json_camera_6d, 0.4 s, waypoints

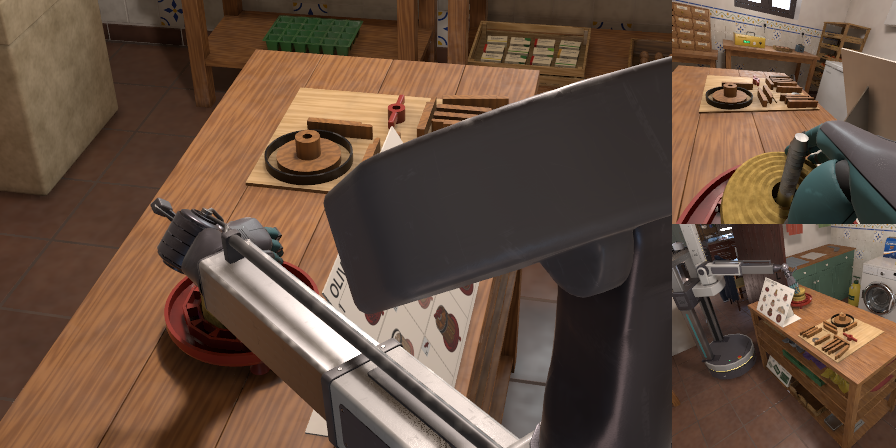R -155 55 1653, -20 47 86, 78 -46 43, 93, tips 16 -16 119, 21 102 119, 4 113 120, -13 113 116, -29 98 100. Base. Camera 1137, -5 -81 -58
{"arm": {"position": [-0.155, 0.055, 1.653], "rotation": [-0.599, -0.753, 0.273, 0.776, -0.461, 0.431], "gripper": 0.093, "thumb": [0.016, -0.016, 0.119], "index": [0.021, 0.102, 0.119], "middle": [0.004, 0.113, 0.120], "ring": [-0.013, 0.113, 0.116], "little": [-0.029, 0.098, 0.100]}, "base": [0.000, 0.000, 0.000]}

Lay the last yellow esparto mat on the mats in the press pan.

{"arm": {"position": [-0.154, 0.066, 1.661], "rotation": [-0.599, -0.753, 0.273, 0.776, -0.460, 0.432], "gripper": 0.093, "thumb": [0.008, 0.002, 0.121], "index": [0.021, 0.102, 0.119], "middle": [0.006, 0.094, 0.123], "ring": [-0.013, 0.102, 0.119], "little": [-0.027, 0.095, 0.101]}, "base": [0.000, 0.000, 0.000]}
